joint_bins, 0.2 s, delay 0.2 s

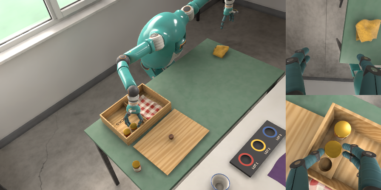R joints 136 131 -117 72 -98 72 -50, 288 -826 68, 12 -37 -92, -95 -32 1, 46, tips 0 -32 145, 12 31 146, -12 31 146. L joints 112 103 -62 120 -65 100 -52, 393 331 169, 1 -1 -100, -17 -99 1, 124, tips 0 71 146, 12 -70 147, -12 -70 147. Torso joints 390. Base. Camera 1050 -1483 1368, -48 50 -72, 80 58 -13

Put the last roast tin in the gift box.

128 134 147 148 122 146 133 108 128 127 128 128 129 128 128 129 128 129 128 129 128 128 129 128 251 128 128 128 128 128 128 128 128 128 127 128 128 128
